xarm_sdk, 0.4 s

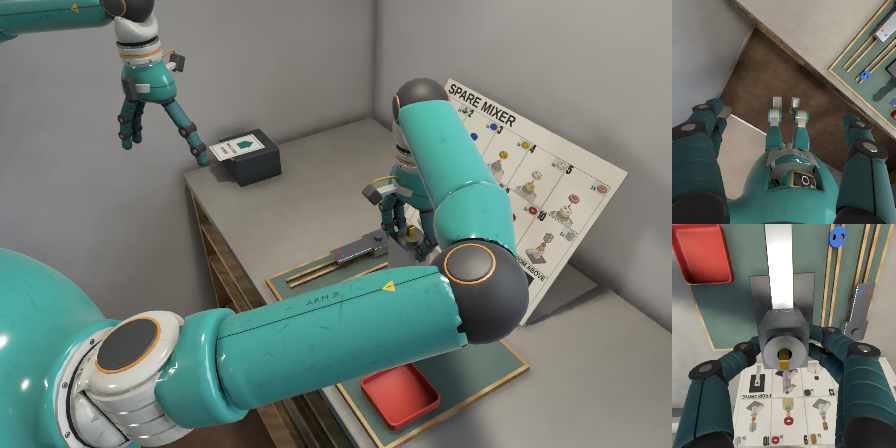R 508 -354 168, 0 0 -100, 55 83 1, 42, tips 0 -30 145, 12 30 147, -12 30 147. L 436 49 281, 0 0 -100, 0 -100 0, 126, tips 0 75 145, 12 -74 147, -12 -74 147. Base. Camera -107 -548 714, 69 37 -62, 45 -89 -3
right.set_servo_cartesian([508.2, -353.7, 168.2, 179.7, 0.0, 146.5])
right.set_gripper_position(285)
right.move_thumb(0.0, -29.5, 145.2)
right.move_index(11.5, 29.9, 146.6)
right.move_middle(-11.5, 29.9, 146.6)
left.set_servo_cartesian([436.2, 48.8, 281.4, 180.0, 0.0, 0.0])
left.set_gripper_position(850)
left.move_thumb(0.0, 75.1, 145.4)
left.move_index(11.5, -74.0, 146.6)
left.move_middle(-11.5, -74.0, 146.6)
base.move(0.0, 0.0, 0.0)

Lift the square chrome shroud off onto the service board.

right.set_servo_cartesian([508.2, -353.8, 187.1, 179.7, 0.0, 146.5])
right.set_gripper_position(184)
right.move_thumb(0.0, -8.4, 137.5)
right.move_index(11.5, 12.1, 141.7)
right.move_middle(-11.5, 12.6, 141.7)
left.set_servo_cartesian([436.2, 48.8, 281.5, 179.9, 0.0, 0.0])
base.move(-0.1, 0.1, 0.0)
